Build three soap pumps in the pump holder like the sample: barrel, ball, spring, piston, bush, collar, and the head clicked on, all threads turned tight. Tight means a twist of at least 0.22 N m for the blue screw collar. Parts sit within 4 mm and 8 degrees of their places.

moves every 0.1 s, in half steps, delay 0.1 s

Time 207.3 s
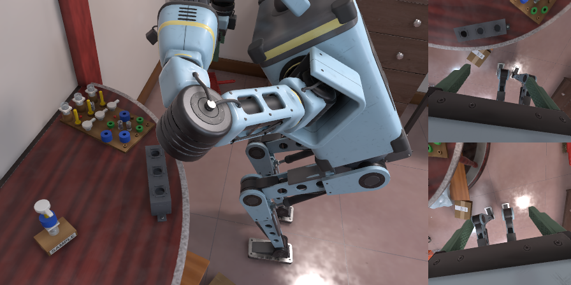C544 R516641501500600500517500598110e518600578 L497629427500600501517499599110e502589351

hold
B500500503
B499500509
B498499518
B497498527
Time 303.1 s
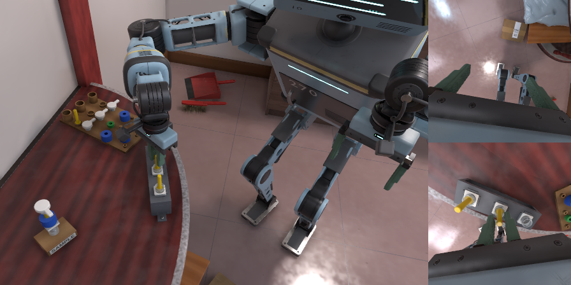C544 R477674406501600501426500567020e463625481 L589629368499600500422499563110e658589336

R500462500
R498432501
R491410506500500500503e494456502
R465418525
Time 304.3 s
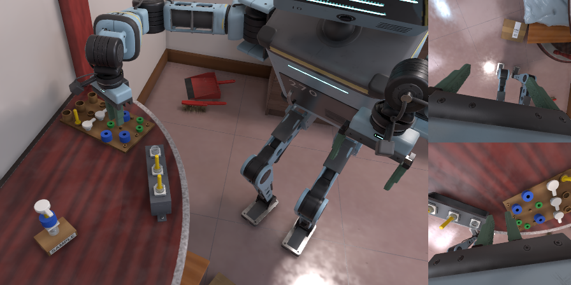C544 R447661429501600501426500567023e462617505 L589629368499600501422499563110e658589336

R406536572
R408536571
R408536571
R411534567
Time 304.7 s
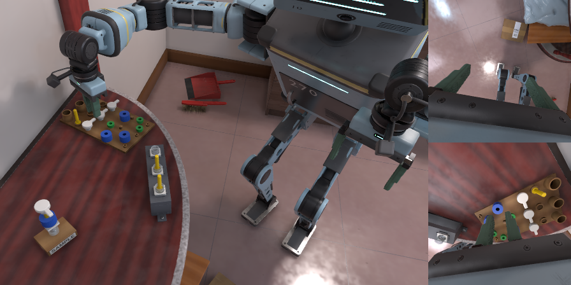C544 R423670447501600500426501567023e463618513 L589629368499600501422499563110e658589336

R419532562
R440524545
R462514528
R483506511
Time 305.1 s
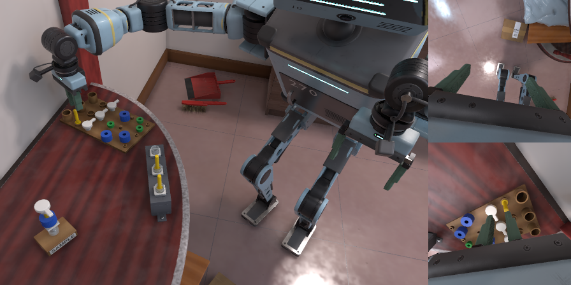C544 R406677461501600500426501567023e463620512 L589629368499600500422499563110e658589336

hold
hold
hold
R500510500
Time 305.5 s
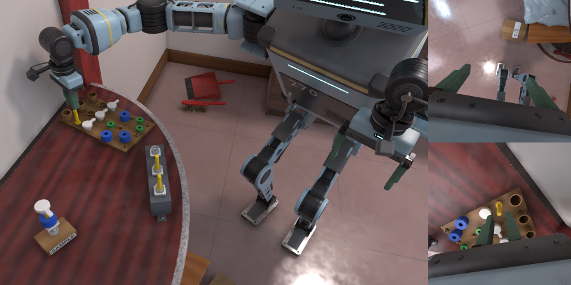C544 R404678462501600500426500567023e463620512 L589629368499600500422499563110e658589336

R502522499e501498502
R502534499
R500538500
R503534501
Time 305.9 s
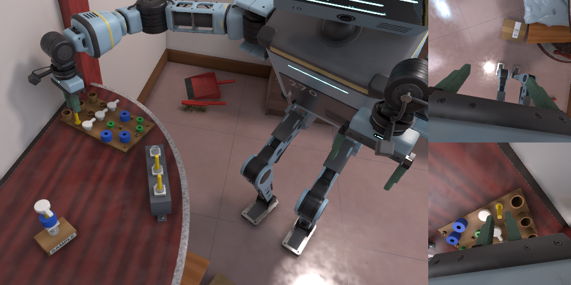C544 R404682462500600500426500567023e463621512 L589629368499600501422499563110e658589336

R502522499
R500510500
hold
hold
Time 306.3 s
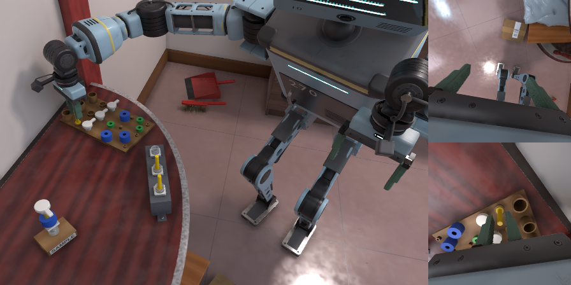C544 R405687462500600500426500567023e463623511 L589629368499600500422499563110e658589336

R500500500500500500484
hold
hold
hold
